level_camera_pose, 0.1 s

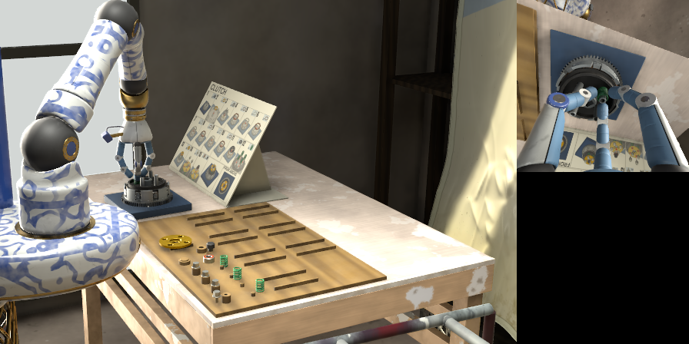R -321 616 2050, -1 100 0, -25 0 97, 21, tips 0 -18 147, 16 9 147, -16 9 146. Base. Camera 708, 0 29 96, 100 -1 0
R420654762499600500475500597021t500500500i500500500m500500500 B500500500

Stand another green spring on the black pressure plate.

R420651762i500500501
